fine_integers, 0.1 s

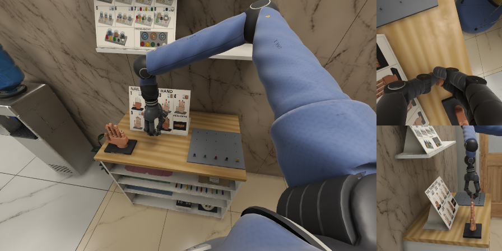R 719 -130 157, -6 4 -100, -54 84 7, 0, tips 0 -13 176, 15 -2 172, -15 18 179. Head -26 43. Camera 132 -41 744, 65 -31 -69, -43 -90 0
71859,-12979,15669,8814,-29663,-866,0,0,-1279,17574,1517,-220,17233,-1517,1774,17936,-4497,7557

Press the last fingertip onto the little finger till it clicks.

74640,-8317,17196,12442,-28328,-1135,0,0,1121,16369,1517,-928,16834,-1517,-1158,16614,-4475,7558
